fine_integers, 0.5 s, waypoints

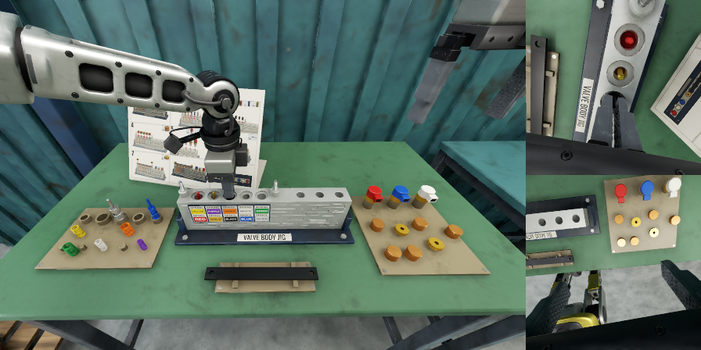R 350 -307 333, 0 0 -100, 0 -100 0, 110. L 456 19 124, 0 0 -100, 99 -12 0, 5. Base. Head -8 40. Camera 124 -12 440, 76 -10 -64, -13 -99 0
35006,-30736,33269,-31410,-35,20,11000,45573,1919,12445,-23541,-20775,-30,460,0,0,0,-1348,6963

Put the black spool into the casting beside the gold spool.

35031,-30736,33264,-31412,-36,18,11000,45569,1912,12270,-23554,-20782,-35,1860,0,1,0,-1353,6960
